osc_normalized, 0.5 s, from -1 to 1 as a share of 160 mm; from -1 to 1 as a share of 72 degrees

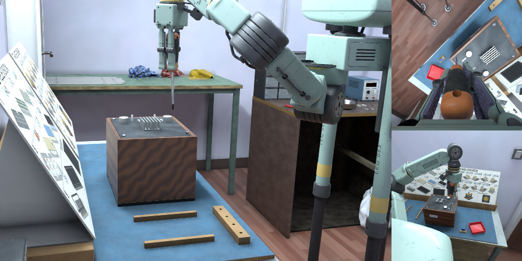R 612 -105 320, 0 0 -100, 65 76 0, 28. Base. Camera 868 1120 441, -25 -94 -24, -97 25 4

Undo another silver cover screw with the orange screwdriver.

[0.001, 0.010, 0.078, 0.000, 0.000, -0.018, 1.00, 0.000, 0.000, 0.000]
